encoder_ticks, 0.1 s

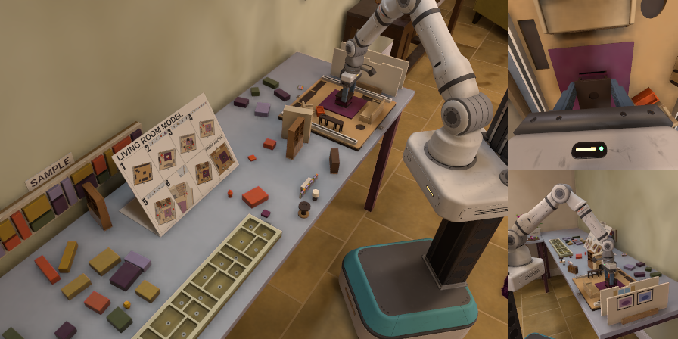R joints 74 48 98 0 34 -30, 213 -538 52, 0 1 -100, 70 72 0, 59. Torso joints 572. Base. Camera 887 983 1102, -13 -72 -68, -99 16 1
2891,2597,3163,2046,2436,1709,59,572,0,0,2048

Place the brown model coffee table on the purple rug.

2891,2604,3160,2049,2434,1707,56,572,0,0,2048
